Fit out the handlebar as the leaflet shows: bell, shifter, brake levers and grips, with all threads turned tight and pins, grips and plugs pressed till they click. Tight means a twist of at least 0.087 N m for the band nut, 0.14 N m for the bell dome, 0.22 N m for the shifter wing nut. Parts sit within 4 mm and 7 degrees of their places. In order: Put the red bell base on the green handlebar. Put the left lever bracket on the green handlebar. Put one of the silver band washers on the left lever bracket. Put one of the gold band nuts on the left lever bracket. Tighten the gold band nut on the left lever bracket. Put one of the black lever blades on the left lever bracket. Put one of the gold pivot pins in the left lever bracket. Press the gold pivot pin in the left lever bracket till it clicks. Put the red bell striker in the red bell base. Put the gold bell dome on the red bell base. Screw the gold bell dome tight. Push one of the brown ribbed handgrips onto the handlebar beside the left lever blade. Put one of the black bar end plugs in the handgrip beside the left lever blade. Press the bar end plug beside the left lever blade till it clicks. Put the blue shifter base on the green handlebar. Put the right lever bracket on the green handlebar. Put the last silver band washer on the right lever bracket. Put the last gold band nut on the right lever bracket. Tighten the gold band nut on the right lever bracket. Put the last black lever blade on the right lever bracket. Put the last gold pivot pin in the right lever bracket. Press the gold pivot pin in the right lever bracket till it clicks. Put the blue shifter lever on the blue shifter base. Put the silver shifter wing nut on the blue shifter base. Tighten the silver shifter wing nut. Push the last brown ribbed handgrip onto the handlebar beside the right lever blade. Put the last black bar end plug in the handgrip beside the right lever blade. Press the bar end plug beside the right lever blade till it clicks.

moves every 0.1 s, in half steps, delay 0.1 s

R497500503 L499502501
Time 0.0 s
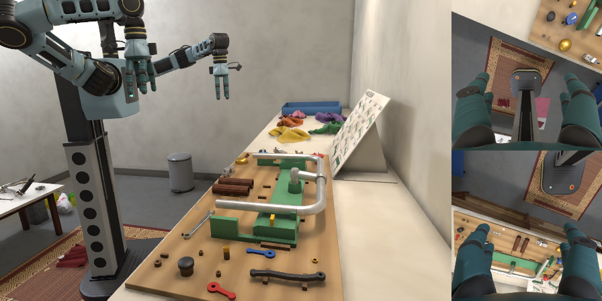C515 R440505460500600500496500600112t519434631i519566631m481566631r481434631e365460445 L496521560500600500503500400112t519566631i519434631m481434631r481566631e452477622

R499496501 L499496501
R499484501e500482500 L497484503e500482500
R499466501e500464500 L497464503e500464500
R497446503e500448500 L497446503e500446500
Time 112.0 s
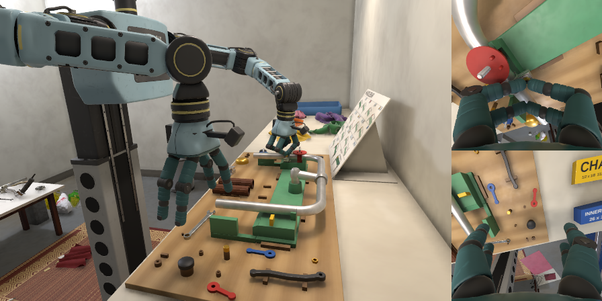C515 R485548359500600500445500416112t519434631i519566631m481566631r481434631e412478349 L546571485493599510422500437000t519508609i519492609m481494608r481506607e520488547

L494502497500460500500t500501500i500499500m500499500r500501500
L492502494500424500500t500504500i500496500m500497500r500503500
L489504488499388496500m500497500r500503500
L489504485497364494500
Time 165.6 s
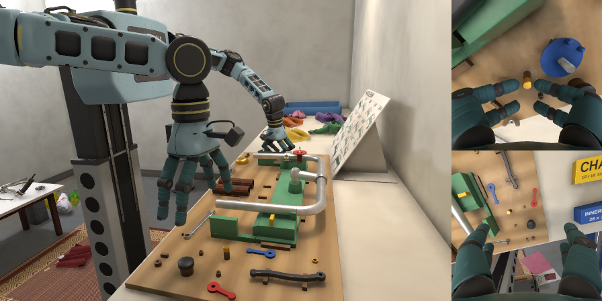C515 R485548359500600500445500416112t519434631i519566631m481566631r481434631e412478349 L551584525510599509434500575015t519516609i519484609m481484609r481516609e506489574

Lt500495500i500505500m500505500r500495500
Lt500495500i500505500m500505500
Lt500501500i500499500m500505500r500495501
Lt500501499i500499499m500505500r500495500
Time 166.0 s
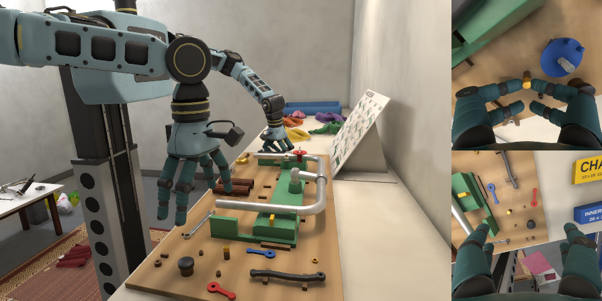C515 R485548359500600500445500416112t519434631i519566631m481566631r481434631e412478349 L551583525510599509434500575008t519511610i519488610m481490609r481511609e506489574

Lm500505500r500495500
Lt500499499i500501499m500502500r500497500
Lt500497499i500505498m500502498r500498498
Lt500495497i500508495m500505495r500495495
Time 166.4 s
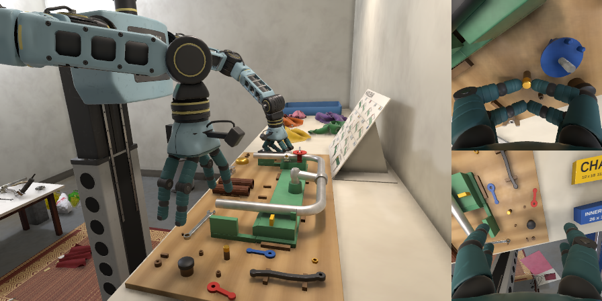C515 R485548359500600500445500416112t519434631i519566631m481566631r481434631e412478349 L551584525510599509434500575010t519513609i519487609m481493609r481507609e506489574

Lt500497498i500505497m500503497r500497497
Lt500497498m500503498
Li500504498r500497498
Li500505498m500503498
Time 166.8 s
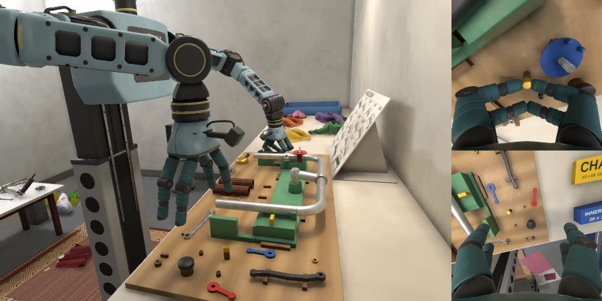C515 R485548359500600500445500416112t519434631i519566631m481566631r481434631e412478349 L551584525510599509434500575007t519511609i519488609m481494608r481506608e506489574

Lt500496498
Li500505497
hold
Li500506496m500504497r500496497
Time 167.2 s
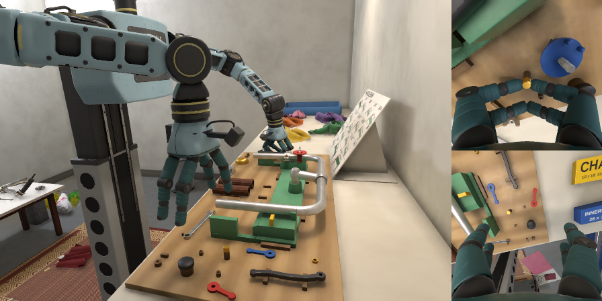C515 R485548359500600500445500416112t519434631i519566631m481566631r481434631e412478349 L551584525510599509434500575007t519511609i519488609m481494608r481506608e506489574

hold
L499498501
L499494501
L500486503i500507496
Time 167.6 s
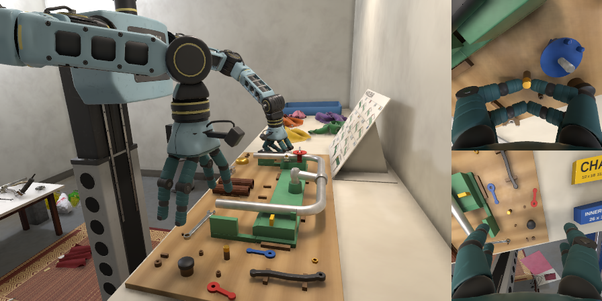C515 R485548359500600500445500416112t519434631i519566631m481566631r481434631e412478349 L551583525510599509434500575007t519511609i519488609m481494608r481506608e506489574

L500478503m500505497r500495497
L500472500499494499500
L499466496497486500500t500495497i500507495e506484497
L499458487496468501500
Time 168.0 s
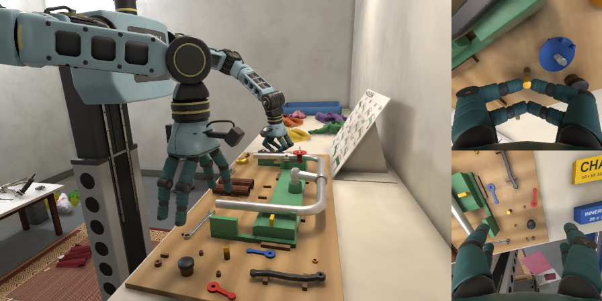C515 R485548359500600500445500416112t519434631i519566631m481566631r481434631e412478349 L551580525511599509433500574006t519511609i519489609m481495608r481506608e505487575

L498452477494446503500m500505496r500495496
L497446467493424504500
L496446460491410502500i500508494m500506495r500494495
L496454457493400504500t500494496i500509493m500507495r500493495
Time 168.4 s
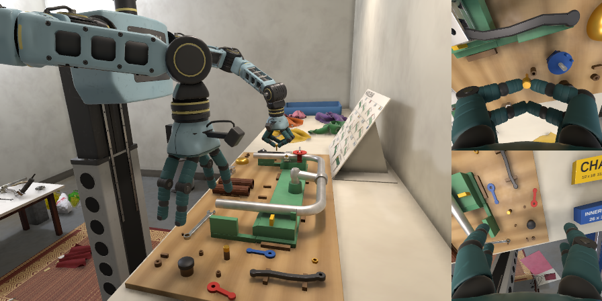C515 R485548359500600500445500416112t519434631i519566631m481566631r481434631e412478349 L550572521507599509414502551006t519511609i519489609m481495608r481506608e506485575

L496466455494396503500
L496480455496394504500i500509494
L495492453497394506500
L495498453498394504500e530508453
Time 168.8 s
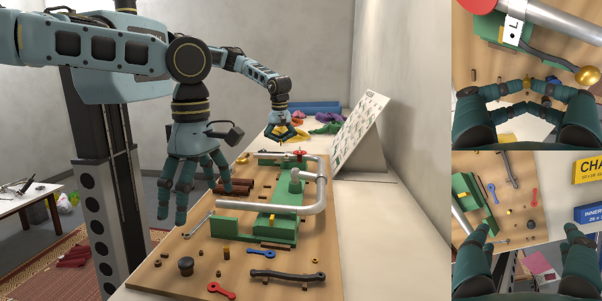C515 R485548359500600500445500416112t519434631i519566631m481566631r481434631e412478349 L550566513501600508400501497006t519511609i519489608m481495607r481506607e509485571

L495502453500394506500e531508450
L496504455501394504500
L496506455504394504500
L496508455507396505500
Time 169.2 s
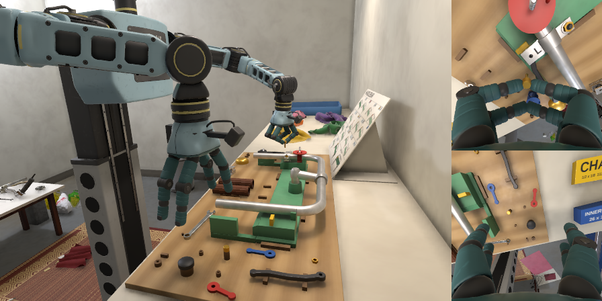C515 R485548359500600500445500416112t519434631i519566631m481566631r481434631e412478349 L549566506494600506418498442006t519511609i519489608m481495607r481506607e512486565

L496508457507402505500
L496508466507420505500
L497506476506440503500
L498504486501464501500
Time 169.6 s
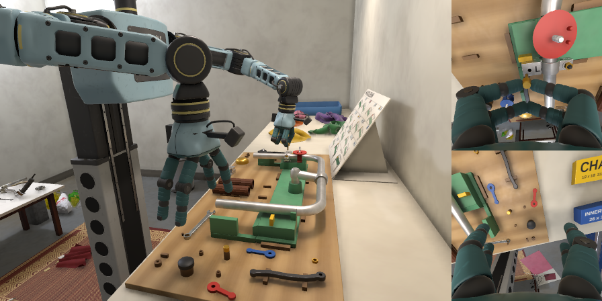C515 R485548359500600500445500416112t519434631i519566631m481566631r481434631e412478349 L549567499488599506457500410006t519511609i519489608m481495607r481506607e515489559

L499502496500482500500
hold
L499502501
hold
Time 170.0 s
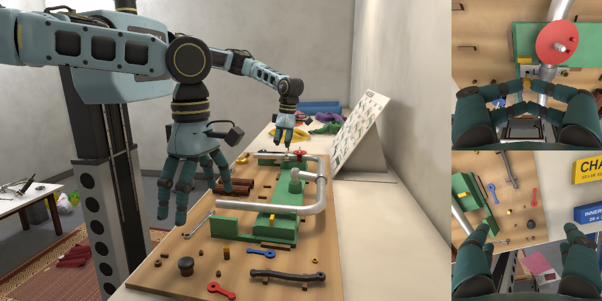C515 R485548359500600500445500416112t519434631i519566631m481566631r481434631e412478349 L549567497487599505468500405006t519511609i519489608m481495607r481506607e516489558

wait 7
L500504503
L500506503499500499500
L499508501
L499510501500500497500
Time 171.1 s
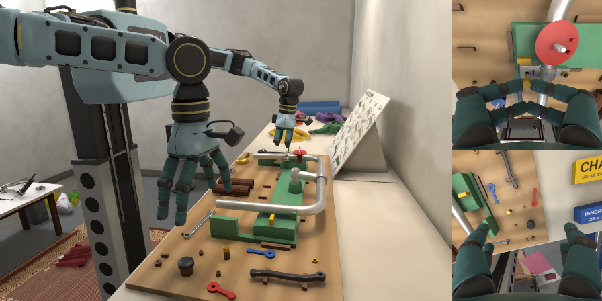C515 R485548359500600500445500416112t519434631i519566631m481566631r481434631e412478349 L549568497487599504467500405006t519511609i519489608m481495607r481506607e516489558

L499512501
L500512503
L500512503
L500514503
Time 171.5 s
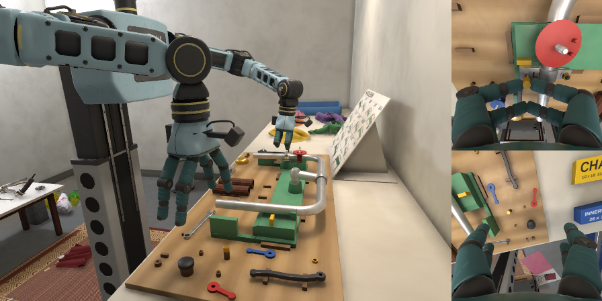C515 R485548359500600500445500416112t519434631i519566631m481566631r481434631e412478349 L549569497488599505467501405006t519511609i519489608m481495607r481506607e516490558

L499512501
L500512503
L500510503
hold
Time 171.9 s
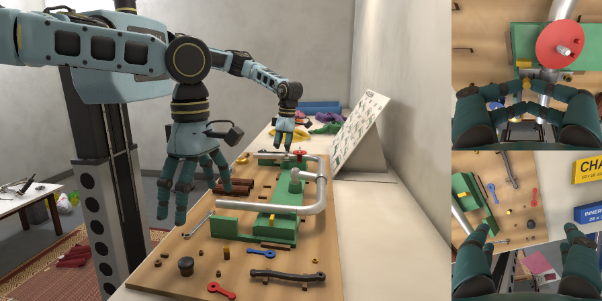C515 R485548359500600500445500416112t519434631i519566631m481566631r481434631e412478349 L549570497488599505467501405005t519511608i519489608m481495607r481506607e516491557

hold
hold
hold
hold
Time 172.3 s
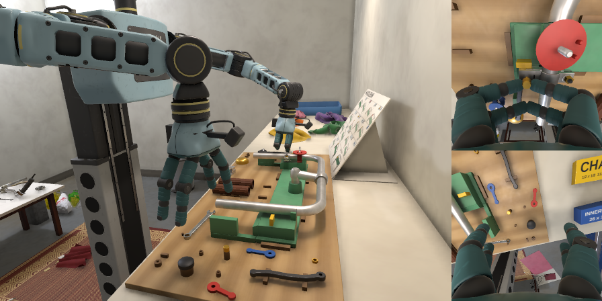C515 R485548359500600500445500416112t519434631i519566631m481566631r481434631e412478349 L549571497488599505467501405005t519511608i519489608m481495607r481506607e516491557

hold
hold
hold
hold
hold
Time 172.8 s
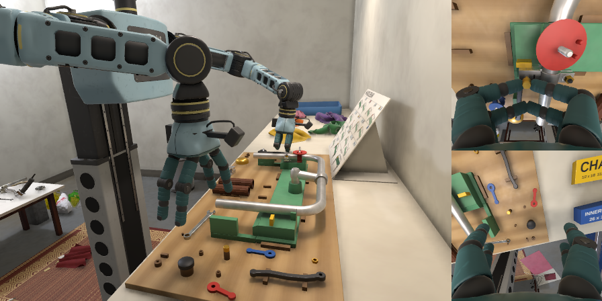C515 R485548359500600500445500416112t519434631i519566631m481566631r481434631e412478349 L549571497488599505467501405005t519511608i519489608m481495607r481506607e516491557

Lt500497498i500504497m500503497r500496497
Lt500499500i500500499m500501500r500501500
Lt500502500i500498500m500498500r500502500
Lt500504500i500497500m500496500r500504500
hold
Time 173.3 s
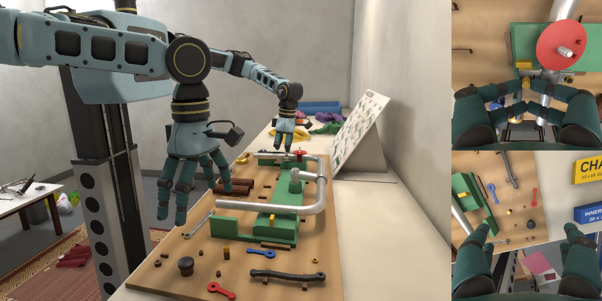C515 R485548359500600500445500416112t519434631i519566631m481566631r481434631e412478349 L549571497488599505467501405008t519511609i519487609m481494608r481508608e516491557

hold
Lt500500501i500501500m500495500r500504500
Li500501500m500495501r500504501
hold
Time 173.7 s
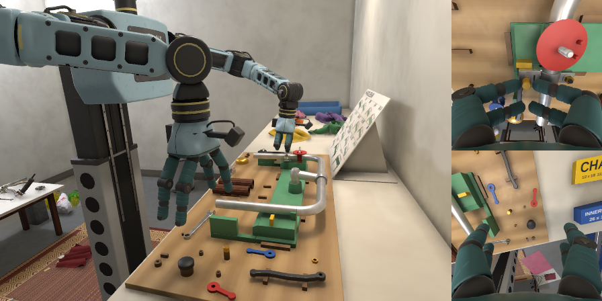C515 R485548359500600500445500416112t519434631i519566631m481566631r481434631e412478349 L549571497488599505467501405013t519515609i519485609m481490608r481511608e516491557

Lr500502501
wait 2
L499496501
L500488503
L503474500497500497500
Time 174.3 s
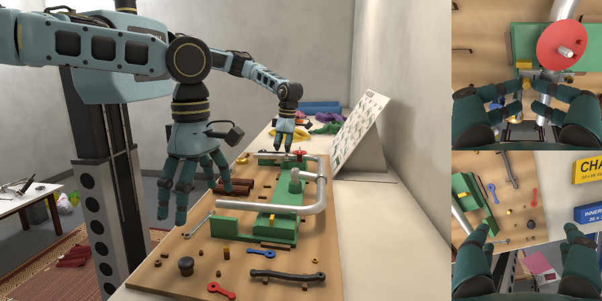C515 R485548359500600500445500416112t519434631i519566631m481566631r481434631e412478349 L549571497488599505467501405012t519514609i519486609m481486609r481514609e516491557

L507462499496500493500
L514456495495500488500i500499500
L520456495494500484500
L522464494494500484500
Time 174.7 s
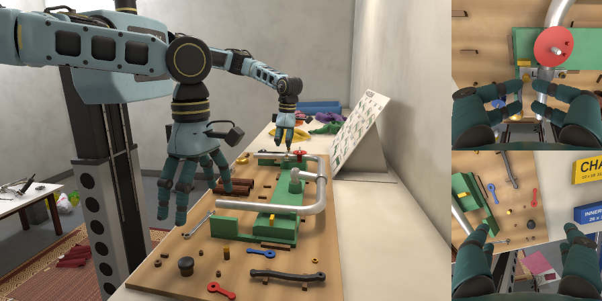C515 R485548359500600500445500416112t519434631i519566631m481566631r481434631e412478349 L550566497492600503467500406012t519514609i519486609m481486609r481514609e515489559

L520474495495500486500
hold
hold
L501498501
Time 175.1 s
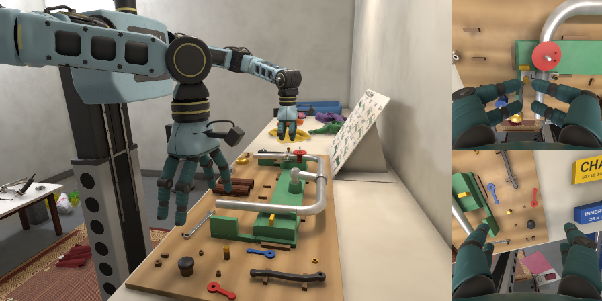C515 R485548359500600500445500416112t519434631i519566631m481566631r481434631e412478349 L553561495499600500467500405013t519514609i519485609m481486609r481514609e515487561

hold
hold
hold
Li500500501m500499501
Lt500494506i500501508m500499508r500501508
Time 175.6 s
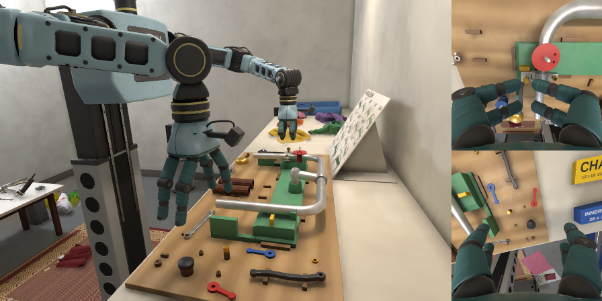C515 R485548359500600500445500416112t519434631i519566631m481566631r481434631e412478349 L554560495500600500467500405013t519514609i519485609m481486609r481514609e515487561

Lt500480513i500503520m500502520r500498520
Lt500467512i500500527m500504527r500496527
Lt500460502i500504522m500500523r500500523
Lt500468494m500504512r500496512
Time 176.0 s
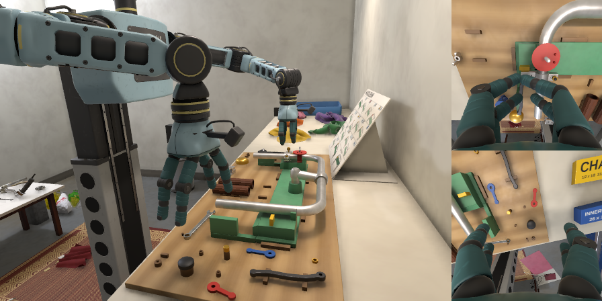C515 R485548359500600500445500416112t519434631i519566631m481566631r481434631e412478349 L554560495500600500467500405000t519492626i519482633m481486633r481514632e515487561

Lt500478490i500510503
Lt500485490i500514500m500504500r500496500
Lt498493495i500515498m500504497r500497497
Lt492500497i500519490m500502490r500498490
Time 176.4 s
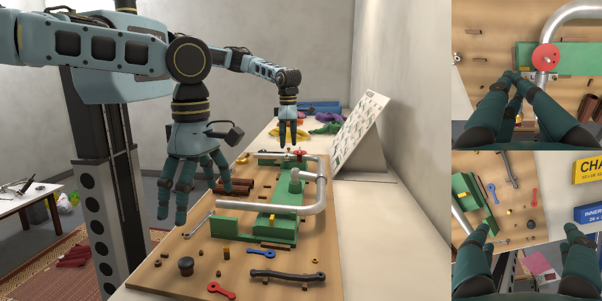C515 R485548359500600500445500416112t519434631i519566631m481566631r481434631e412478349 L554560495500600500467500405000t519481629i519470641m481489640r481511640e515487561

Lt488513502i500516476m500498477r500501477
Lt487516501i500515468m500497472r500503473
Li500506474m500495478r500505478
Lt495508501i500500485
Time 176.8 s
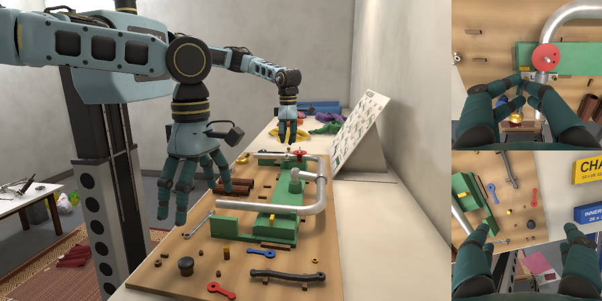C515 R485548359500600500445500416112t519434631i519566631m481566631r481434631e412478349 L554560495500600500467500405000t506496631i519487620m481491617r481509617e515487561

Lt497504500i500500491r500503495
Lt498501500i500500495m500498497r500502497
Lt499499499m500499497r500501497
L500506503t499498500i500500498m500500497r500500497
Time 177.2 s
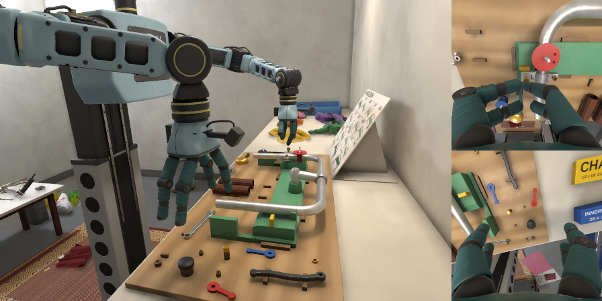C515 R485548359500600500445500416112t519434631i519566631m481566631r481434631e412478349 L554560495500600500467500405000t502501632i519486608m481487608r481513608e515487561

L500512503
L499518501i500501498
L499522501t500500501m500500499r500500499
L498522504
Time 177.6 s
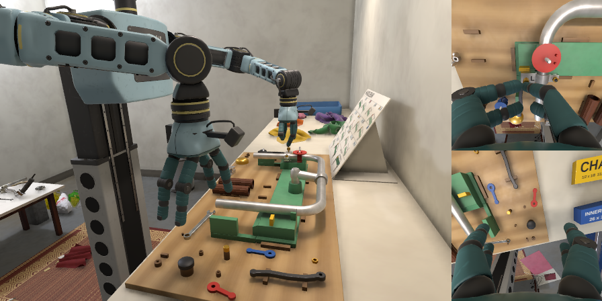C515 R485548359500600500445500416112t519434631i519566631m481566631r481434631e412478349 L554562495500600500467500405000t501499632i519487606m481487606r481513606e515487560

L498520504
L498520504
L500522506t500503501
L500522506
